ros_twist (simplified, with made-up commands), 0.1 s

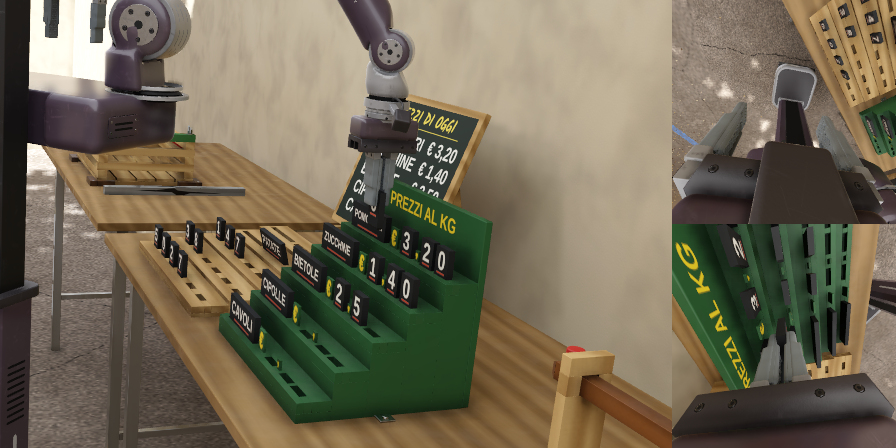R 152 -554 272, 1 0 -100, -70 71 -1, 9. L 317 146 454, 0 0 -100, 0 -100 0, 94. Base. Camera -1201 -1001 545, 91 34 -22, 37 -92 9

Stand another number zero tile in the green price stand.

right_twist: {linear: {x: -0.223, y: -0.099, z: -0.005}, angular: {x: 0.00, y: 0.00, z: 0.00}}
right_gripper: {position: 0.000}
left_twist: {linear: {x: -0.003, y: -0.002, z: 0.001}, angular: {x: 0.00, y: 0.00, z: 0.00}}
left_gripper: {position: 0.094}
cmd_vel: {linear: {x: 0.000, y: 0.000}, angular: {z: 0.00}}
